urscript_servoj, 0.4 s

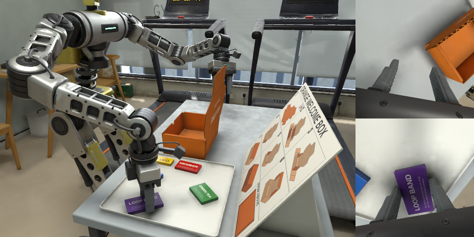R joints 57 62 -74 72 80 -72 -29, 456 -450 779, 0 0 -100, 63 -78 0, 49. L joints 53 28 -42 83 67 -89 -12, 541 128 913, 15 -40 -91, -76 -63 15, 56. Torso joints 409. Base. Camera 706 -935 1219, -30 88 -38, 95 32 -1
servoj([0.9868, 1.0804, -1.2984, 1.2526, 1.3918, -1.2510, -0.5146]) # right
rq_move(141) # right
servoj([0.9298, 0.4945, -0.7319, 1.4536, 1.1628, -1.5551, -0.2117]) # left
rq_move(124) # left
set_torso([0.409])
set_base([0.000, 0.000, 0.0000])

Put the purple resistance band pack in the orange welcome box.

servoj([1.0279, 1.1161, -1.2769, 1.3515, 1.3864, -1.3264, -0.4285]) # right
rq_move(152) # right
set_base([0.000, 0.000, 0.0001])
